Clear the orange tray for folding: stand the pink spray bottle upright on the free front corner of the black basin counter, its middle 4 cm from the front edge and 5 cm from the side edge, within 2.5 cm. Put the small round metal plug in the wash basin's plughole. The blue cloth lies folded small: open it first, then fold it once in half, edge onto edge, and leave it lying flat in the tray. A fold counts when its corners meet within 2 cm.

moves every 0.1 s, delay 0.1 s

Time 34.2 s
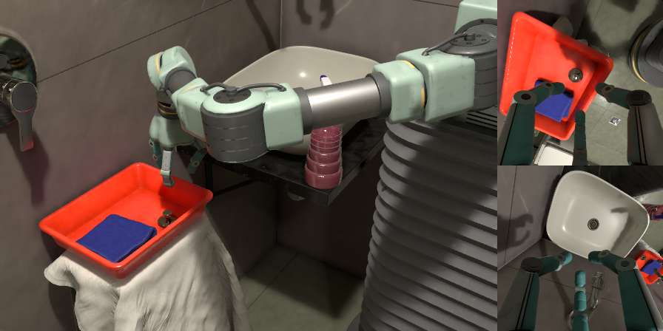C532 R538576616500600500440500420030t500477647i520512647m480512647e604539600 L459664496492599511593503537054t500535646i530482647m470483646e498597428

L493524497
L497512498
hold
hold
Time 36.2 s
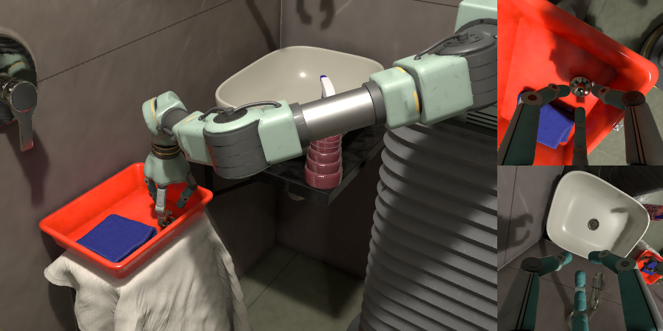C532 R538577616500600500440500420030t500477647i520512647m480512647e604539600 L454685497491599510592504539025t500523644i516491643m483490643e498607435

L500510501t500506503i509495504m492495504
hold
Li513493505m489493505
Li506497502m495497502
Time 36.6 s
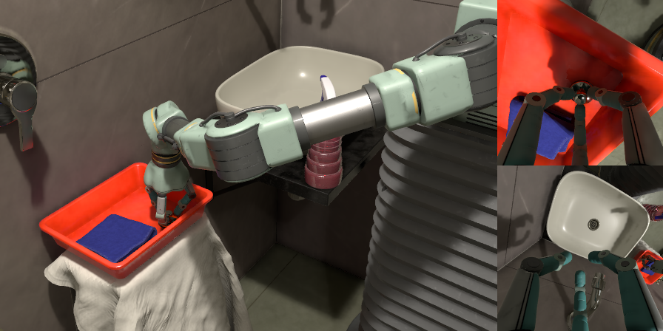C532 R538577616500600500440500420030t500477647i520512647m480512647e604539600 L454689498491599510592504539033t500526646i521488646m479488646e498609436

Li502499500
Li499500500
hold
Lm500501499
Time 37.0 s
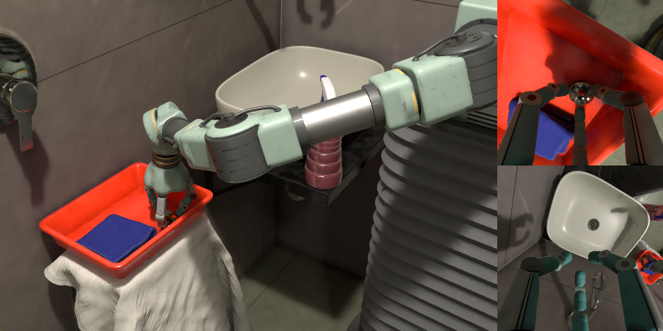C532 R538577616500600500440500420030t500477647i520512647m480512647e604539600 L454689498491599510592504539039t500527647i524486647m476486647e498609436

hold
hold
hold
hold
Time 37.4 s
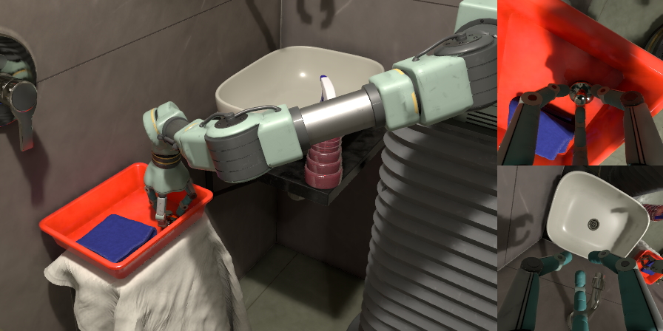C532 R538577616500600500440500420030t500477647i520512647m480512647e604539600 L454689498491599510592504539038t500527647i523487647m477487646e498609436

Lt500497500i497502500m502500501
Lt500495500i495503500m504502501
Lt500495500i495503500m504502500
Lt500495500i495503500m505503500
Lt500495500i495503500m505503500
Lt500495500i495503500m505503500
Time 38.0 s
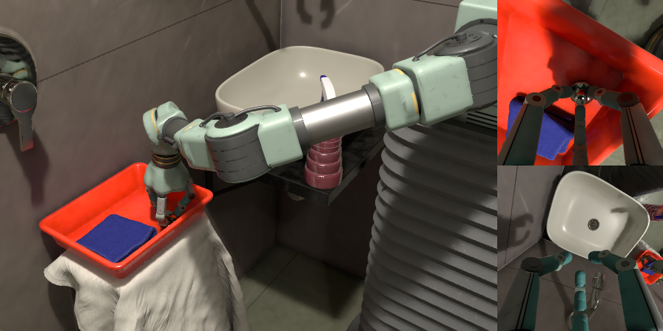C532 R538577616500600500440500420030t500477647i520512647m480511647e604539600 L454689498491599510592504539026t500521647i518490647m481489647e498609436

Lt500495500i495503500m505503500
Lt500495500i495503500m505503500
Lt500499500i498501499m502501499
Lt500496497i494504496m506503496
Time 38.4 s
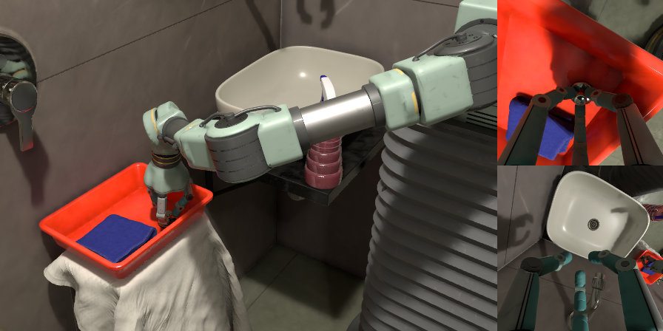C532 R538577616500600500440500420030t500477647i520512647m480512647e604539600 L454689498491599510592504539018t500517648i514492648m485491648e498609436

Lt500493496i489506494m510506494
Lt500491496i488507493m512507494
hold
L502492500
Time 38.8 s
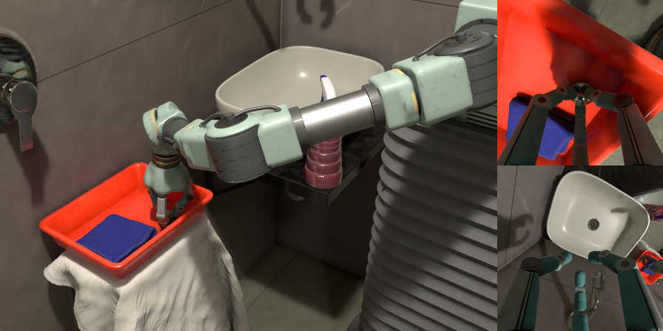C532 R538577616500600500440500420030t500477647i520512647m480512647e604539601 L454689498491599510592504539016t500516646i513493646m486492646e498609436

L502485500t500492496
L501479500
L501478500t500494497i492504496m508503496
L501482500
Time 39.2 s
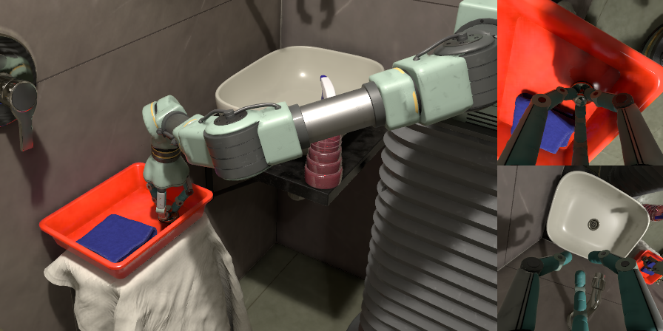C532 R538577616500600500440500420030t500477647i520512647m480512647e604539600 L454684498491599510592504539016t500516646i513493646m486492646e498607435

hold
hold
hold
L502489500
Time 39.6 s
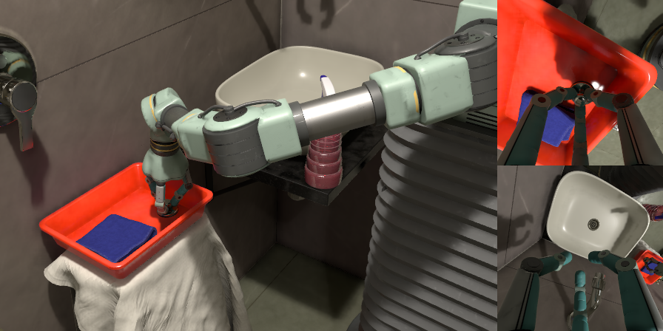C532 R538577616500600500440500420030t500477647i520512647m480512647e604539600 L454681498491599510592504539016t500516646i513493647m486492646e498605434

L503478501
L508462505500499500500
L515452510
L527450519500498500500
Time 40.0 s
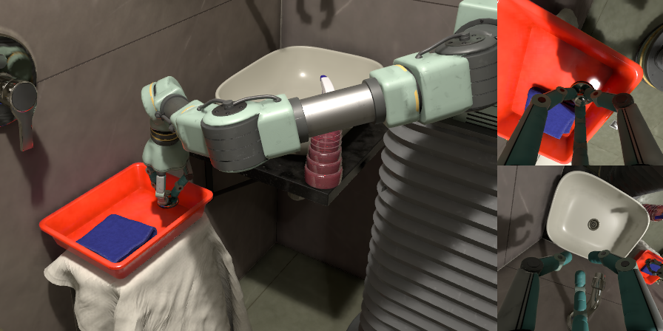C532 R538577616500600500440500420030t500477647i520512647m480512647e604539600 L456671499491599511592504539016t500516646i513493647m486492646e497600433

L537454526500498500500
L545460532500497500500
L547463535t500493497i490505495m510505495
L549464536500497500500t500492497i489506495
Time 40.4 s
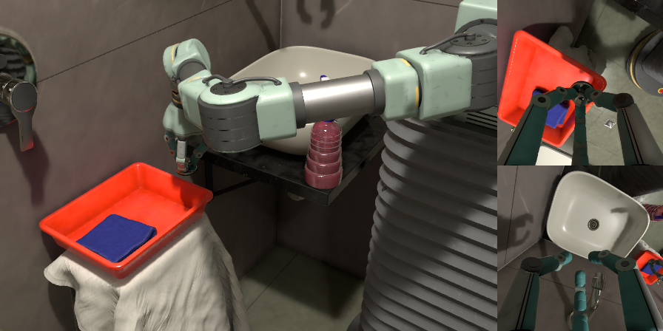C532 R538577616500600500440500420030t500477647i520512647m480512647e604539600 L469657510491599511591504542016t500516646i513493647m486492646e495593436

L549465535500497500500t500495497i492504496m508504496
L550465535500497500500
L549466536500497499500
L549468538500497499500t500494498
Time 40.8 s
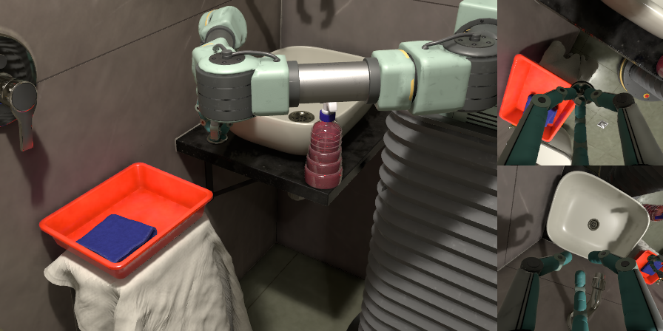C532 R538577616500600500440500420030t500477647i520512647m480512647e604539600 L487644524490599510589504545016t500517646i513493646m486492646e494585446

L548471541
L548477544500497500500
L546482548500497500500
L544488551500497500500
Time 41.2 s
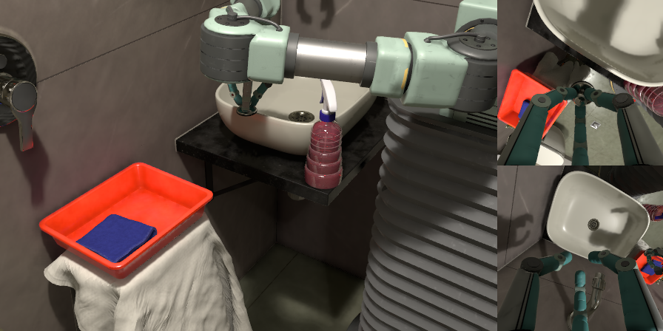C532 R538577616500600500440500420030t500477647i520512647m480512647e604539600 L501637538490599510588504548016t500516646i513493647m486492646e495576463

L542492553500497500500
L541496554e524480564
L540499555500497500500e530475563
L539503554e534479562
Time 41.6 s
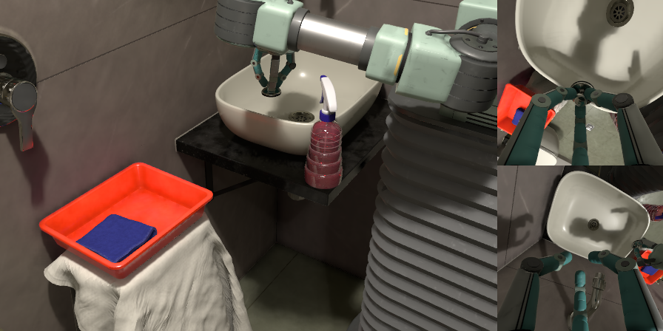C532 R538577617500600500440500420030t500477647i520512647m480512647e604539600 L515636557490599509586504551016t500516646i513493647m486492646e502568485

L537508553501497500500t500493497i491504496m509504496e535491559
L534515550501497500500i490505495m510505496e534504554
L530522547501497500500t500492496i489506494m511505494e533516551
L527529543e531525545
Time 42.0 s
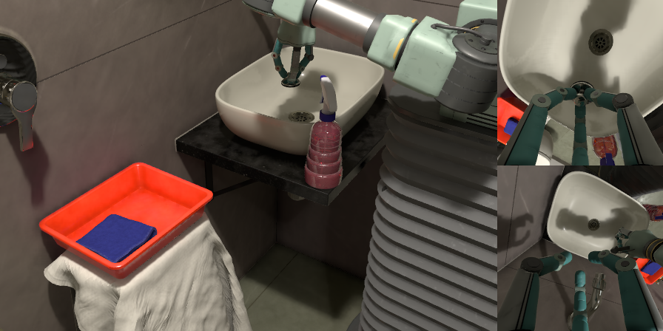C532 R538577617500600500440500420030t500477647i520512647m480512647e604539600 L526641576490599508584504554016t500516646i513493646m486492646e514567504

L524534539501498500500
L521536536501498500500m511505495
L519536532501498500500
L516531526501498500500
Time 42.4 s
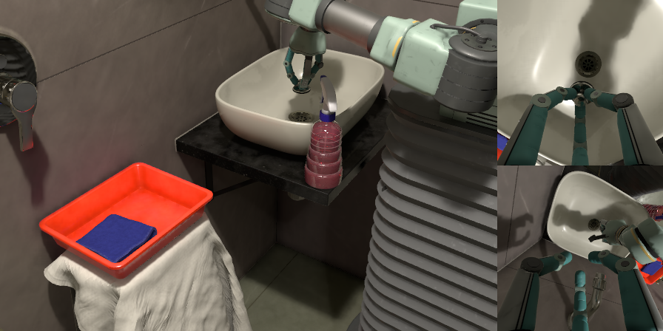C532 R538577617500600500440500420030t500477647i520512647m480512647e604539600 L533653590490599508583504556015t500516646i513493646m486492646e524577518

L512523519
L507513511
Lt500495498i492504497m508504497
hold
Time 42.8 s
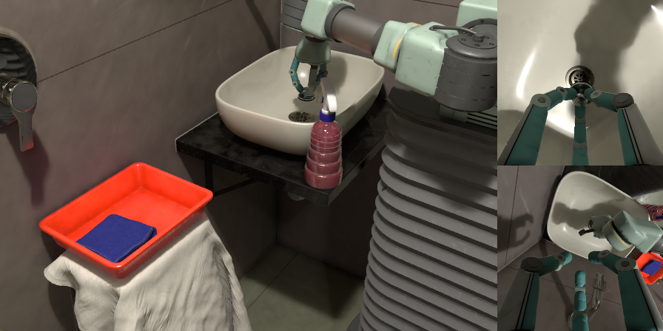C532 R538577617500600500440500420030t500477647i520512647m480512647e604539600 L537660595490599508582504557016t500516646i513493646m486492646e530583523

hold
Li491504496
hold
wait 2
L499498497
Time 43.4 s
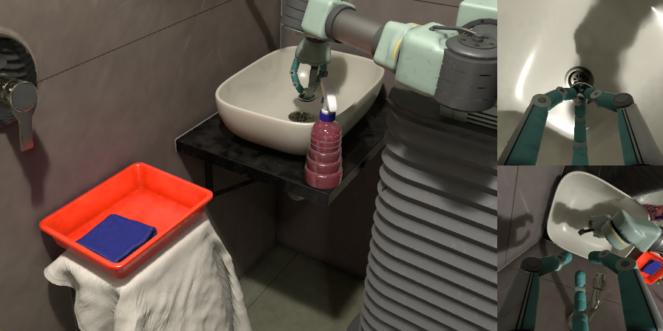C532 R538577617500600500440500420030t500477647i520512647m480512647e604539600 L537660595489599509582504557016t500516646i513492647m486492647e529583523

hold
hold
hold
hold
L499507499
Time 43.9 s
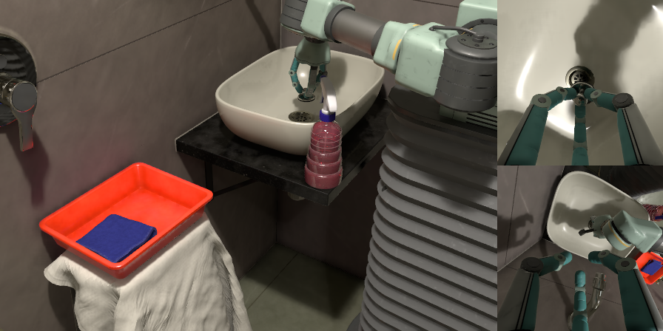C532 R538577617500600500440500420030t500477647i520512647m480512647e604539600 L536660595489599509582504557016t500516646i513492647m486492647e529583523

L497516499
L495526499
L495529500
L496527500
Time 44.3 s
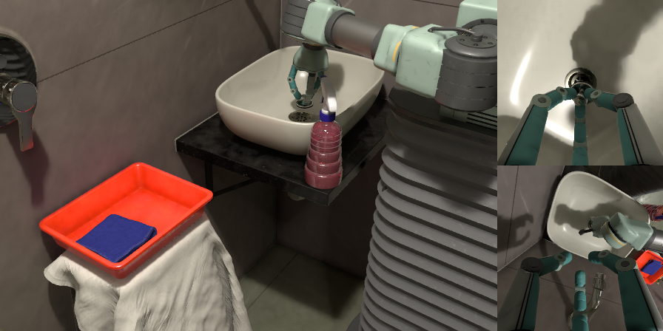C532 R538577617500600500440500420030t500477647i520512647m480512647e604539600 L535667595490599508582504557016t500516646i513492647m486492647e530589523

L498521499
L499516498
L500511498
hold
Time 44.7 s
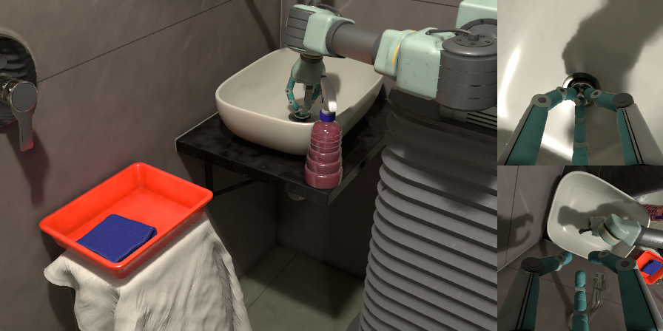C532 R538577617500600500440500420030t500477647i520512647m480512647e604539600 L534674595490599508582504557016t500516646i513492647m486492647e531594524

hold
L500499498
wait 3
L500501498
L501504499
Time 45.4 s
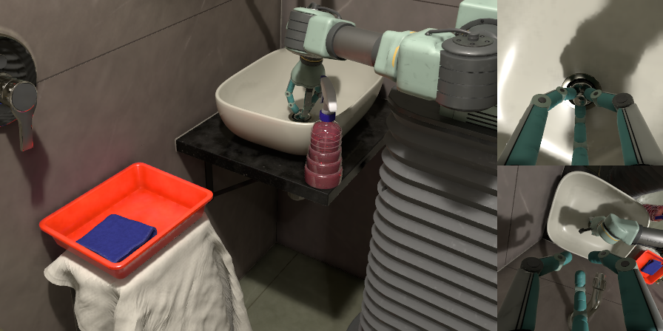C532 R538577617500600500440500420030t500477647i520512647m480512647e604539600 L534675596489599509582504557016t500516646i513492647m486492647e531595524

L501504498
L501503498t500494498i490505495m510504496
Lt500493497i489506494m511504495
Li488506493m512505494
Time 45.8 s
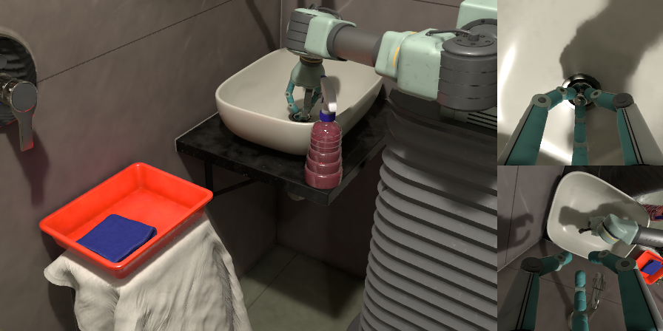C532 R538577617500600500440500420030t500477647i520512647m480512647e604539600 L534676596489599509582504557016t500516646i513493647m486492646e531595524

L501503498
Lt500492497m511505495
L501502498t500496498i494503497m506503497
L501500498t500501500i500500501m500500501
L501499498t500502500i501499500m499499500
Lt500503500i502499500m497499500
Lt500504500i503498499m496498500
Lt500508500i508495499m492496500
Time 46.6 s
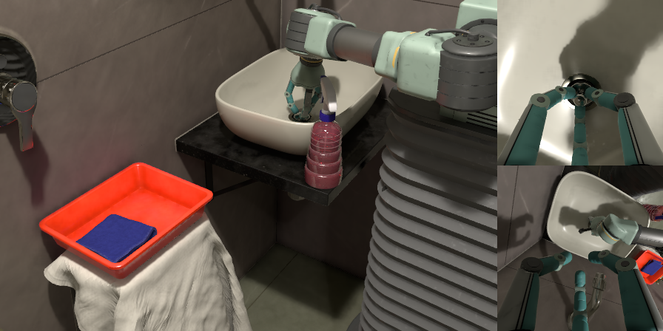C532 R538577617500600500440500420030t500477647i520512647m480512647e604539600 L534676596489599508582504557020t500519646i515491647m485491646e531595524

L501494498t500514500i511494500m488493500
L502487497t500509500i509495500
L502475495t500504500i505497500m495497500
L501463492
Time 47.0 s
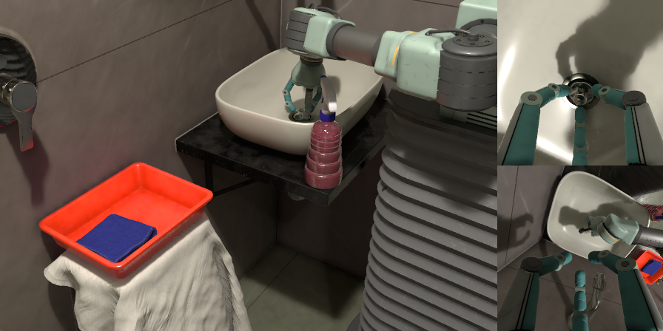C532 R538577617500600500440500420030t500477647i520512647m480512647e604539600 L534674595489599509582504557044t500531646i525486646m474485646e530593523

L497455487499504500500
L493453481499511500500
L487455474498518501500
L483457470498522501500
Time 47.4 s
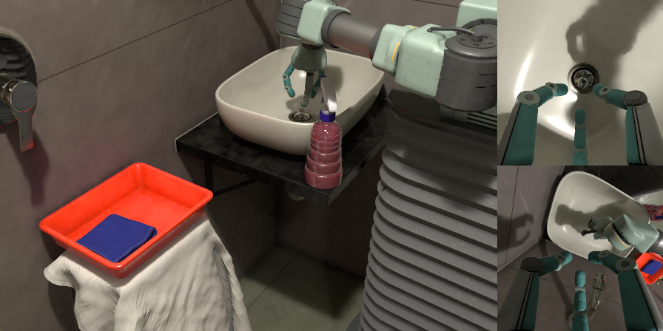C532 R538577617500600500440500420030t500477647i520512647m480512647e604539600 L533659591490599509586504551045t500530646i526485646m474485646e523582518

L481459467498523500500
L479462465498523500500
L479466463498523500500
L477471462498523500500
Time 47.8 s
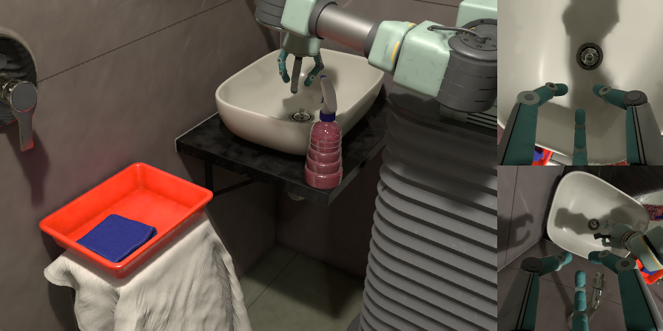C532 R538577617500600500440500420030t500477647i520512647m480512647e604539600 L527646580492599509597506525044t500530646i526485646m474485646e513574505

L476477460498523500500
L475483458498523500500
L473488455498522501500
L472493454498522501500
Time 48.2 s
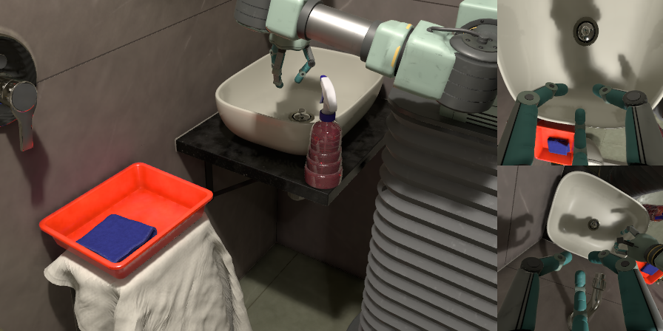C532 R538577617500600500440500420030t500477647i520512647m480512647e604539600 L518638566494599509600506498044t500530646i526485646m474485646e504571490

L472496453498523500500
L472499453498523500500
L471500453498523500500
L470502454498523501500
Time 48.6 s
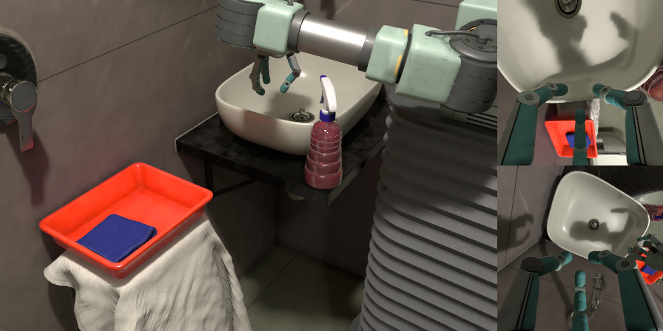C532 R538577616500600500440500420030t500477647i520512647m480512647e604539600 L509637550496600509595507470044t500530646i526485646m474485646e498574473

L468504457498523501500
L467506459498523501500
L465508462498522500500
L464511463498522500500
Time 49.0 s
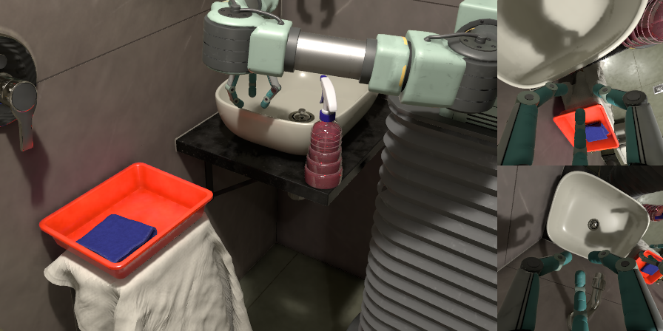C532 R538577616500600500440500420030t500477647i520512647m480512647e604539600 L498639535497600508583506445044t500530646i526485646m474485646e494579458

L463513466498523500500
L461516468498523501500
L460517471498523501500e500525481
L459520473498523501500
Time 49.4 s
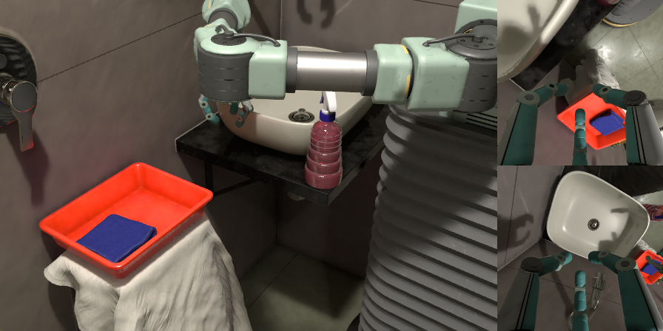C532 R538577616500600500440500420030t500477647i520512647m480512647e604539600 L485644523500600506566505425044t500530646i526485646m474485646e494585448

L458521474498523501500
L458522474498523501500
L459523474498523501500
L462525475498523501500
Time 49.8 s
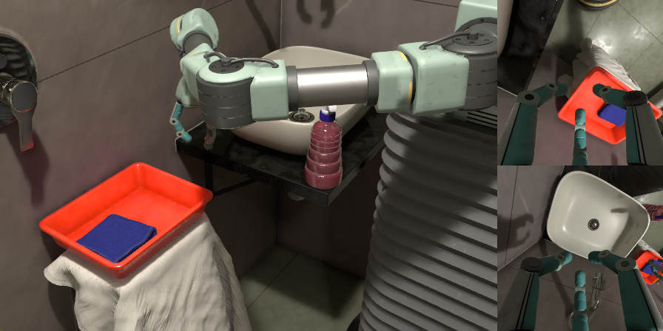C532 R538577616500600500440500420030t500477647i520512647m480512647e604538601 L470652513501600504543503410044t500530646i526485646m474485646e494593444

L465529475498523501500
L469532476499523501500
L473535478499523501500
L478537480499523502500
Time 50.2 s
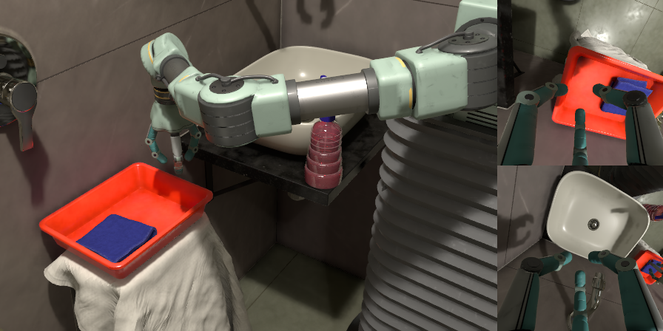C532 R538577616500600500440500420030t500477647i520512647m480512647e604538601 L458663504501600502517502401044t500530646i526485646m474485646e495600444

L483535483498520502500
L488528486499515501500
L493518491499510501500
L498508495
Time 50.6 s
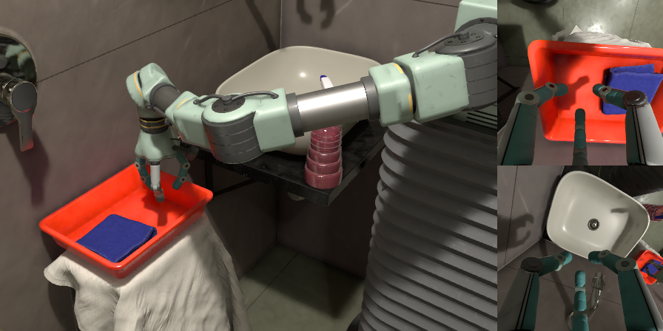C532 R538577616500600500440500420030t500477647i520512647m480512647e604538601 L451675498501600500495500400044t500530646i526485646m474485646e497607445

hold
hold
hold
hold
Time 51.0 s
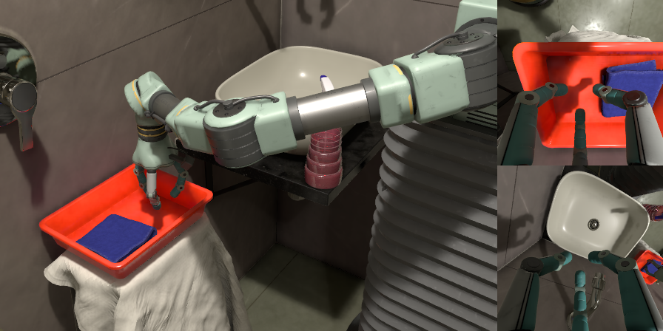C532 R538577616500600500440500420030t500477647i520512647m480512647e604538601 L451676498500600500492500400044t500530646i526485646m474485646e497607444

hold
L502498501
hold
L503498502
L502498501
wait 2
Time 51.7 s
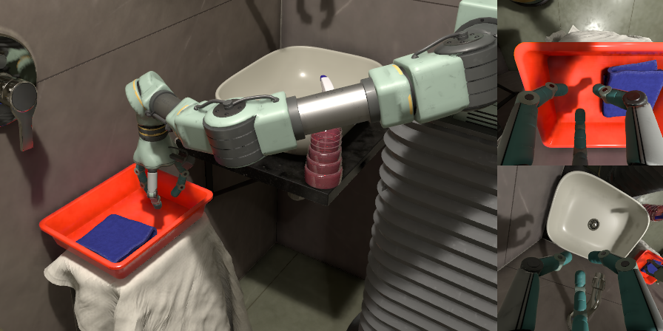C532 R538577616500600500440500420030t500477647i520512647m480512647e604538601 L451676498500600500492500400044t500530646i526485646m474485646e497607445

L501504500
L501512500
L501523500
L500530500
L500531499
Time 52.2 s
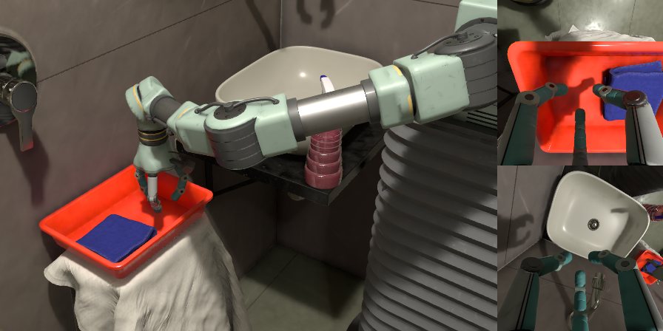C532 R538577616500600500440500420030t500477647i520512647m480512647e604538601 L451682498500600500492500400044t500530646i526485646m474485646e498611447

L500526499
L501520499
L502514500
L502508500
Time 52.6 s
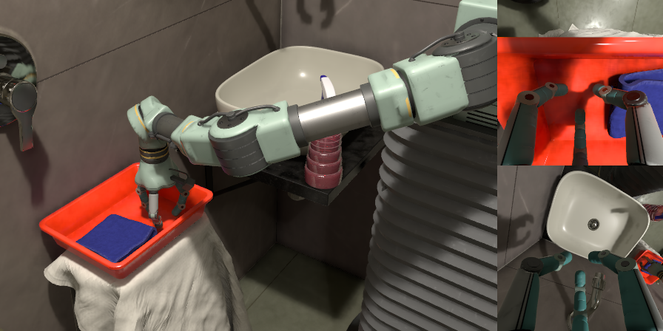C532 R538577616500600500440500420030t500477647i520512647m480512647e604538601 L451691498500600500492500400044t500530646i526485646m474485646e499615449

hold
Lt500496499i495502499m505502499
Lt500490497i487507496m512507496
Lt500484495i480511492m519511492
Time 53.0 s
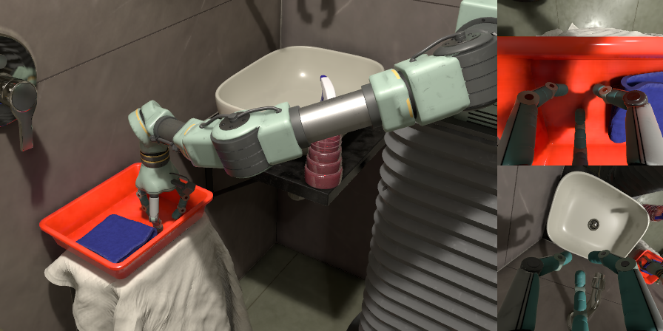C532 R538576616500600500440500420030t500477647i520512647m480512647e604539601 L451692498500600500492500400041t500529646i524486645m476486645e499616450

Lt500488496i486508494m514508494
Lt500509503i511494504m490494504
Lt500517506
L502498499t500519506
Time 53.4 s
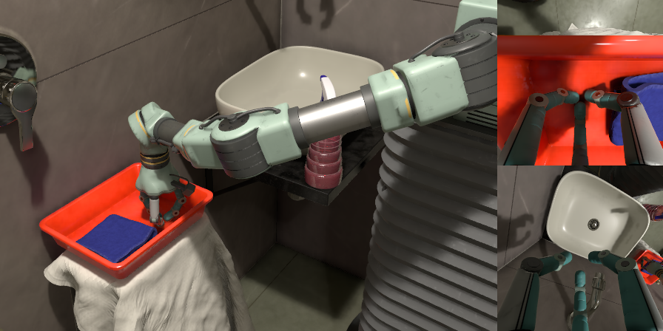C532 R538577616500600500440500420030t500477647i520512647m480512647e604538601 L451693498500600500492500400021t500520643i516491643m484491643e499616450

Lt500515504i508495502m492495502
Lt500511503i506496502m495497502
hold
L501500497
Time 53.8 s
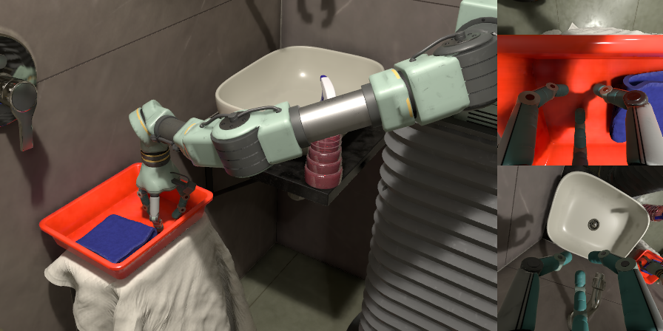C532 R538577616500600500440500420030t500477647i520512647m480512647e604539601 L451692499500600500492500400046t500533647i526485647m474485647e499615450

L500493496
L499483494t500504501
L496468490t500501500
L492458482t500495499i498501499m501501499
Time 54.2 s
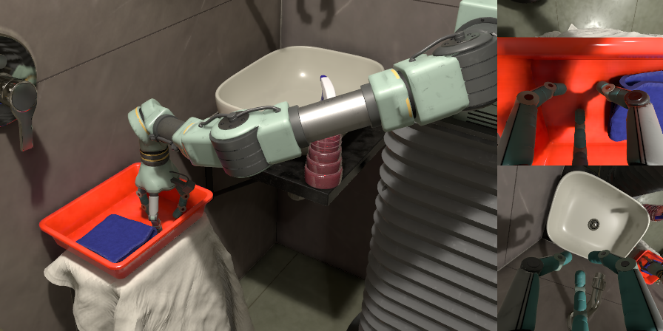C532 R538577616500600500440500420030t500477647i520512647m480512647e604539601 L450689497500600500492500400052t500538649i528483647m472484647e498613447

L485463467t500493498
L480473455
L477484449i499501500
L478488452
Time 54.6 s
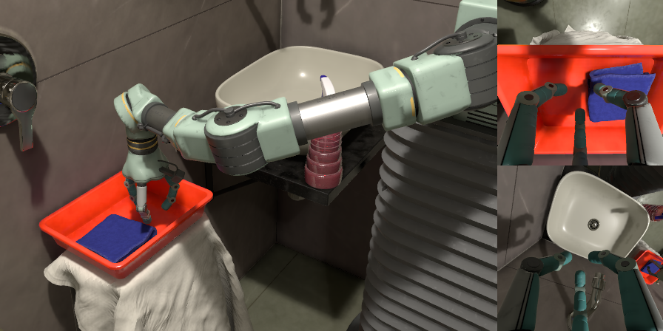C532 R538576616500600500440500420030t500477647i520512647m480511647e604538601 L445678486500600500492500400045t500531647i527484647m474485647e498608438

L483492461t500499500
L489494472
L495496485
hold
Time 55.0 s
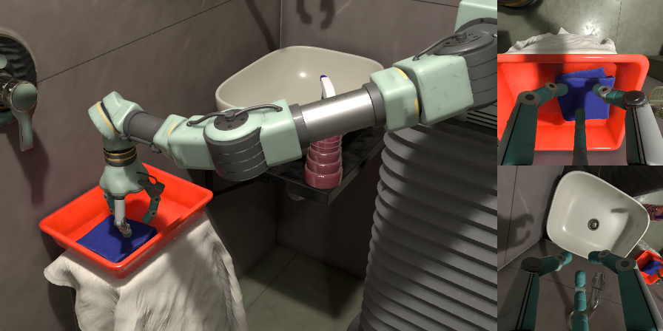C532 R538577616500600500440500420030t500477647i520512647m480512647e604538601 L439676473500600500492500400044t500530647i526485647m474485647e498606434

hold
hold
hold
hold
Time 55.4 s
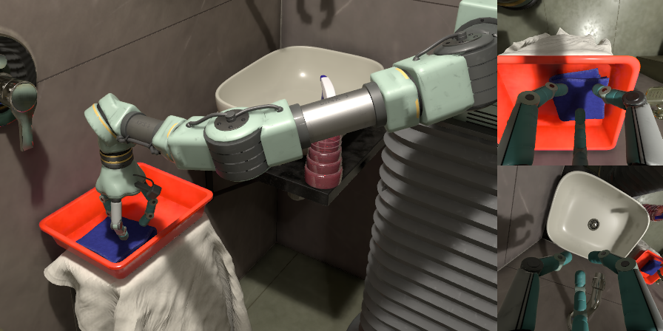C532 R538577616500600500440500420030t500477647i520512647m480512647e604539601 L439676472500600500492500400044t500530647i526485647m474485647e498606434

hold
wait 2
L501506501
L501515502
L501523503
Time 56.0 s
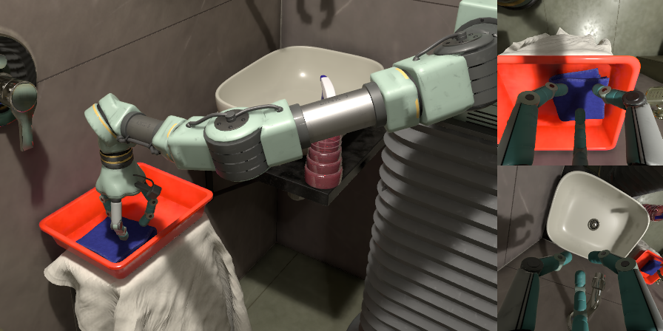C532 R538577616500600500440500420030t500477647i520512647m480512647e604538601 L438677472500600500492500400044t500530647i526485647m474485647e498608435

L501526503
L502524502
L502518501
L502510500
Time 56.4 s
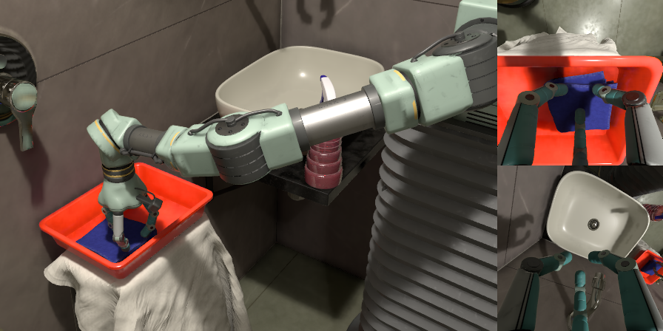C532 R538577616500600500440500420030t500477647i520512647m480512647e604538601 L438686473500600500492500400044t500530647i526485647m474485647e499612439

hold
hold
hold
Lt500496500i496502500m503502500
Lt500495500i495503500m504502500
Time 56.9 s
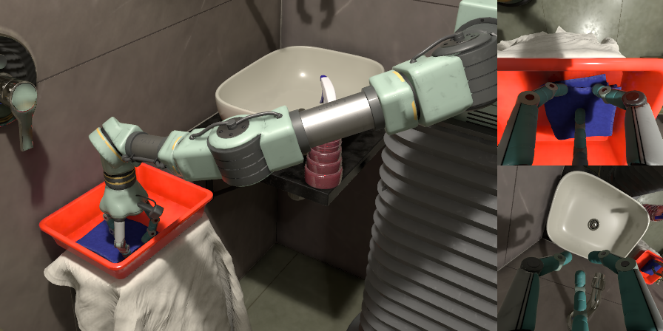C532 R538577616500600500440500420030t500477647i520512647m480512647e604538601 L438688473500600500492500400044t500530647i526485647m474485646e499613440

Lt500495500m504502500
Lt500495500i495503500m504502500
Lt500495500i495503500m504502500
Lt500495500i495503500m504502500
